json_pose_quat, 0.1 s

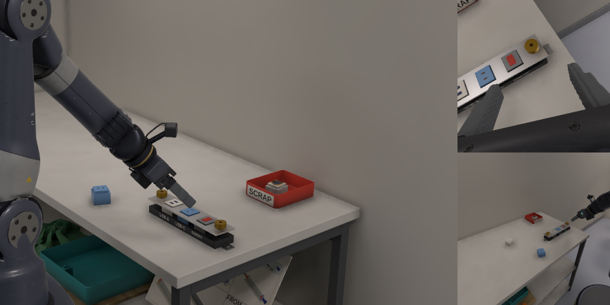R 469 65 137, 66 -11 -74, -16 -99 0, 79. Base. Camera -328 -1209 772, 55 76 -34, 82 -58 3
{"arm": {"position": [0.469, 0.065, 0.137], "rotation": [0.031, 0.931, -0.075, 0.356], "gripper": 0.079}, "base": [0.000, 0.000, 0.000]}

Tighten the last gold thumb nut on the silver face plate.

{"done": true}
